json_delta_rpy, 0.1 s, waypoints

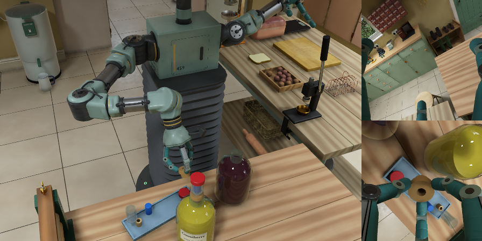R 533 -192 181, 43 8 -90, 49 -86 16, 35, tips 0 -26 146, 22 12 146, -22 12 146. L 346 345 588, 97 0 -23, -1 -100 -4, 142, tips 0 82 147, 71 -41 147, -71 -41 147. Base. Camera 1276 -485 1027, -73 28 -63, 35 94 0

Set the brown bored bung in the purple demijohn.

{"right": {"position": {"x": 7.5, "y": 68.5, "z": 54.6}, "rotation": {"roll": 0.2, "pitch": -1.1, "yaw": 0.0}, "grip": 0.14, "thumb": {"thumb_x": 0.0, "thumb_y": 9.1, "thumb_z": -3.7}, "index": {"index_x": -11.2, "index_y": -6.6, "index_z": -5.0}, "middle": {"middle_x": 12.0, "middle_y": -6.4, "middle_z": -5.4}}, "left": {"position": {"x": -0.1, "y": 0.3, "z": -0.6}, "rotation": {"roll": 0.0, "pitch": -0.1, "yaw": 0.0}}, "base": {"forward": -0.1, "left": 0.0, "turn_left": 0.0}}
